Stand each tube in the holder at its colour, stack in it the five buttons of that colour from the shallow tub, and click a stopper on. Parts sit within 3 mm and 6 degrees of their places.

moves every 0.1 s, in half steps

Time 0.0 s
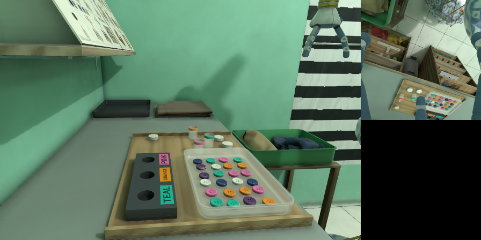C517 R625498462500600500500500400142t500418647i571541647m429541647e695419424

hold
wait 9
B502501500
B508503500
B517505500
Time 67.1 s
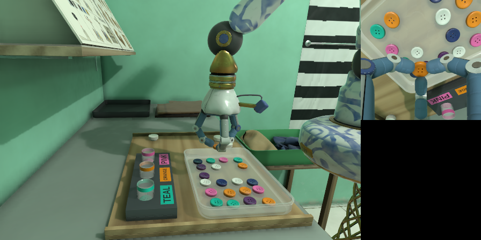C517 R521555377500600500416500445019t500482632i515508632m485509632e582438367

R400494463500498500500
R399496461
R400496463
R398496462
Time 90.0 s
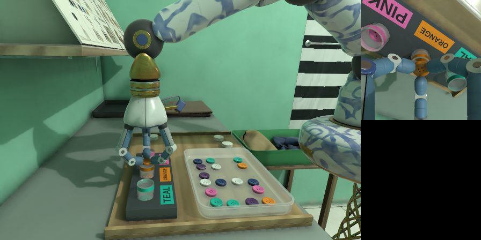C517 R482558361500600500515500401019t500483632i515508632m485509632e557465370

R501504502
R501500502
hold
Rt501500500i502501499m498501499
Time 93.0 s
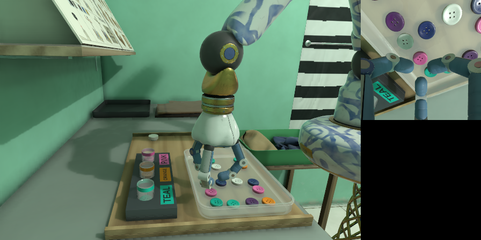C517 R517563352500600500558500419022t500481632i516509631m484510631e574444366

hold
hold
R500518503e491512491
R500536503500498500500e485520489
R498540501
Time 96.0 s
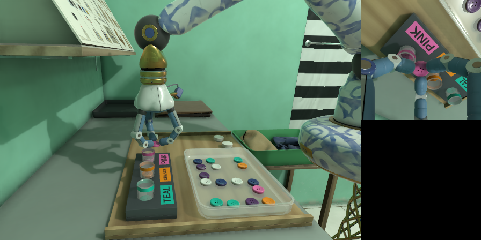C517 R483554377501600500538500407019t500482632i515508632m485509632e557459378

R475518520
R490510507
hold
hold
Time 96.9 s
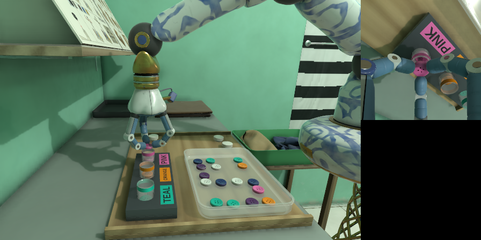C517 R480557380500600500536500407019t500482632i515508632m485509632e555462379

R500514500
hold
hold
hold
Rt501500500i502501499m498501499
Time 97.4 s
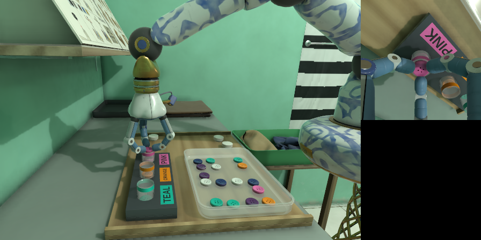C517 R480559380500600500536500407019t500482632i515508632m485509632e554463379

hold
Ri503502502m497502502
Ri503502502m497502502
Ri503502502m497502502
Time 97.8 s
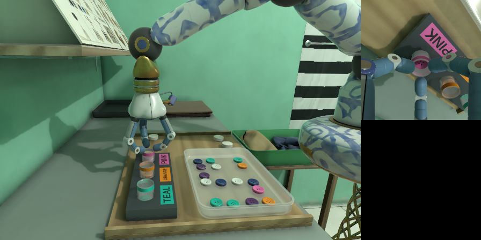C517 R480559380500600500536500407023t500482632i518510633m482510633e554463379

Ri503502502m497502502
Ri503502502m497502502
Ri503502502m497502502
Ri503502502m496502502
Ri503502502
Ri503502502m496502502
Ri503502501m497502501
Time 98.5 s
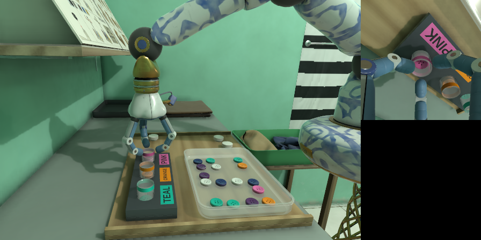C517 R480559380500600500536500407032t500482632i524513637m476514636e554463379

R502496499500502500500t500497501i494497496m506496497
R508486494m507496496
R521476485499504498500t500498500
R545482463496508498500
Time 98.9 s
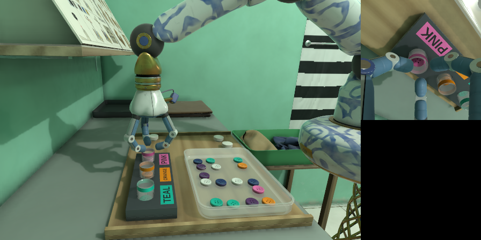C517 R482556378500600500534499406026t500480633i519511633m481511633e556460379

R567494446494512499500
R580502436493512497500e547450467
R583504434493512497500
R582504432493514497500
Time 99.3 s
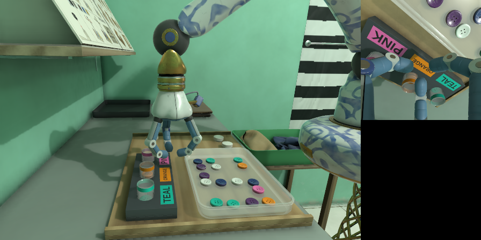C517 R495556368501600496527495404025t500480632i518510633m482510633e565450373

R583504434493514497500
R583504434493512497500
R582504432493512497500
R580506434493512497500
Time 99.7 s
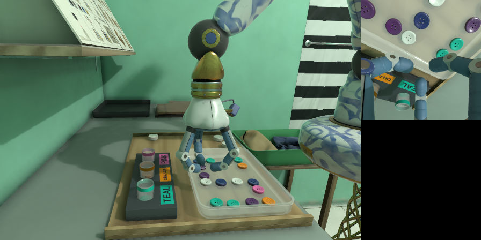C517 R514557352501600490517490402025t500480632i518510633m482510633e575442369

R575510440495512496500
R552520459496508498500e521494481
R525528480496504498500e501506484
R508522494499502498500e494508492
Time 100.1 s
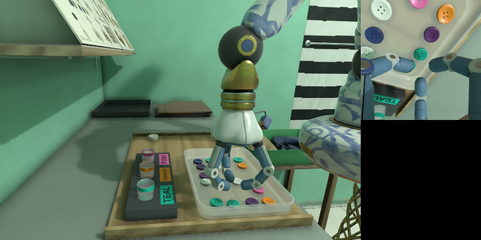C517 R526561343501599487511487401025t500480632i518510633m482510633e580440365

hold
hold
hold
hold
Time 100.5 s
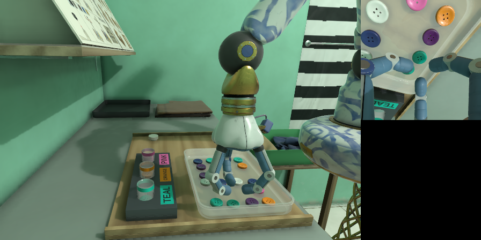C517 R526562343502599487510487401025t500480632i518510633m482510633e579441365

R500518500
R500538500
R500542500
R500532500498500501500
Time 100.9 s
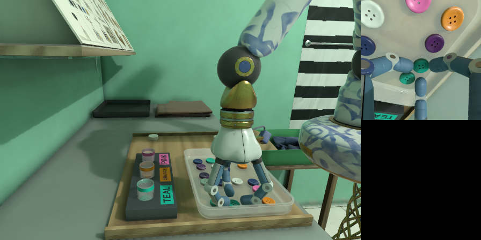C517 R526569343502599487510487401025t500480632i518510633m482510633e576444364

R503518500
hold
Rt500499501
hold
Rt500500502i497498500m503499500
Rt500503501i495497500m505497500
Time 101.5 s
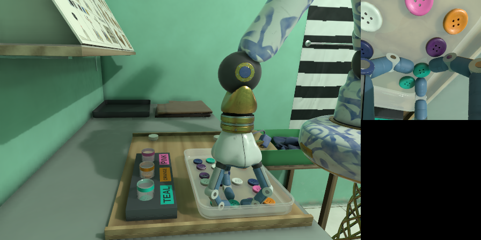C517 R526570343501599487510487401024t500481631i518510633m482510633e575445364

hold
Rt500503501i499500500m501500500
Rt500499500i497499498m503499498
Rt500502498i494497496m506497496
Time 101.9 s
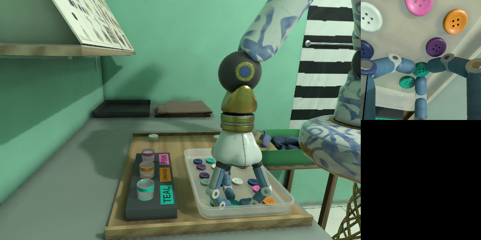C517 R526570343501599487510487401019t500483632i516509633m484509633e575445364

hold
R500494500i495497497m505497497
R500482500
R498462501500502500500
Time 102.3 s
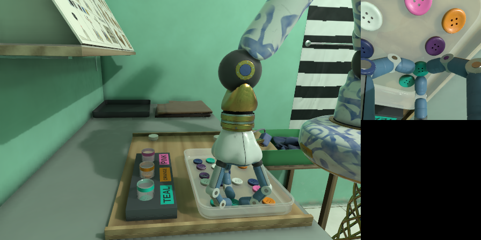C517 R526569343501599487510487401019t500482632i515508632m485509633e576444364

R496448501502504499500
R478438501504508499500
R454442498507512500500
R424460500507516500500e487524478
